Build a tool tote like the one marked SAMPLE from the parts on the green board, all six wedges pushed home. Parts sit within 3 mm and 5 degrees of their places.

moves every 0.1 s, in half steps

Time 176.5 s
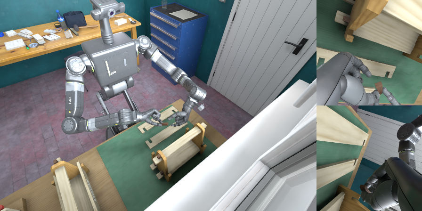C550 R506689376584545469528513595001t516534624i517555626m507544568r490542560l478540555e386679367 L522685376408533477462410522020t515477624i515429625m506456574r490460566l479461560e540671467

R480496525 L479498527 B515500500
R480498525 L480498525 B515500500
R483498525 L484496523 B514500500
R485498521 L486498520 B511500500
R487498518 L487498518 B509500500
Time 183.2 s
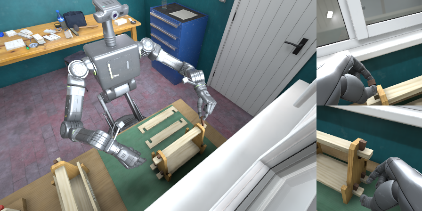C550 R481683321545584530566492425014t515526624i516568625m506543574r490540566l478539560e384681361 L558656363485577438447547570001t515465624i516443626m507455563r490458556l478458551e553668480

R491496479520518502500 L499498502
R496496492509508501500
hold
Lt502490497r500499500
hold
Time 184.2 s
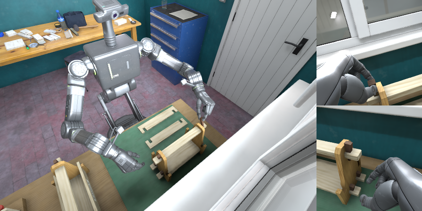C550 R480682318546582534559500419014t515526624i516568625m506543574r490540566l478539560e385680360 L558659363488576436444548568001t516465624i516443626m507455563r490457556l478458550e552670482

L495506507502500501500
L497502505508500503500
L499498502515500510500
L502496497523500516500
L506494492526500518500
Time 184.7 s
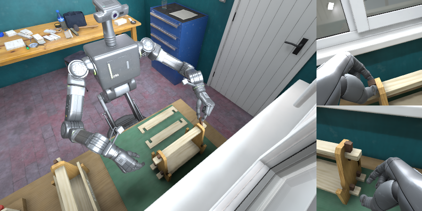C550 R480682318546582534559500419014t515526624i516568625m506543574r490540566l478539560e385680360 L557660364484580441442540571001t515465624i516443626m507455563r490457556l478458550e554667479

L506494487526500518500
L508496486526500518500
L509500487526500518500
L508502489526500518500
L508502489524500514500
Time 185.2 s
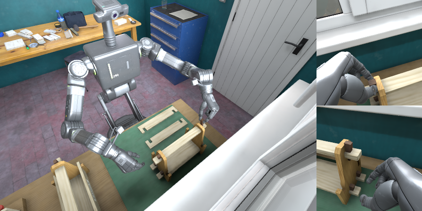C550 R480683318546582534559500419014t515526624i516568625m506543574r490540566l478539560e385680360 L559660361468588464438510577001t516465624i516443626m507455563r490457556l478458550e554659467

L507506493519498508500
L503510495514498505500
L502514497506500502500
L501518498497500500500
L500522500494500501500
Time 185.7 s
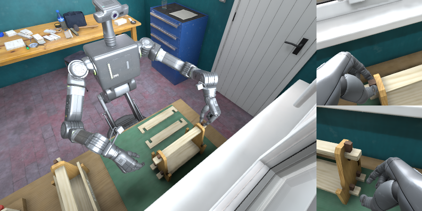C550 R480682318546582534559500419014t515526624i516568625m506543574r490540566l478539560e385680360 L560664359464589472437499578001t516465624i516443626m507455563r490457556l478458550e554657462

L500520500494500501500
L500512500496500502500
L499504502
hold
hold
Rt500497500i500502500 Lt500493498i501508497
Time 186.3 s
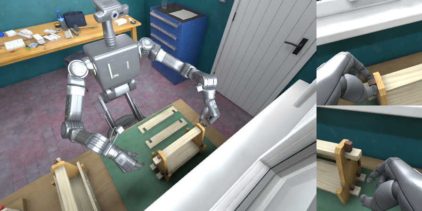C550 R480682318546582534559500419014t515526624i516568625m506543574r490540566l478539560e385680360 L560667359463588470437500578001t516465624i516443626m507455563r490457556l478458550e553659464

Lt500498499i500503499
Lt500501500i500499500
Ri499501500 Lt500501500i500499500
Lt500502500i500498500
Lt500502500i500498500
